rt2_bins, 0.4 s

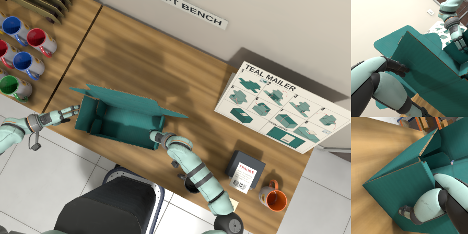R 495 -97 54, 26 0 -97, -3 100 0, 3, tips 13 31 103, 18 47 103, 6 48 104. L 462 221 162, 41 -45 -79, -53 59 -61, 81, tips 13 11 103, 18 -89 104, 3 -90 105. Base. Camera 478 -181 1090, 10 4 -99, 31 -95 -1

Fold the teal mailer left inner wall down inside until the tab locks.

0 128 128 128 128 128 128 255 128 128 128 128 128 128 128 128 128 134 76 112 137 119 93 0 128 128 128 128 128 128 128 128 128 128 128 128
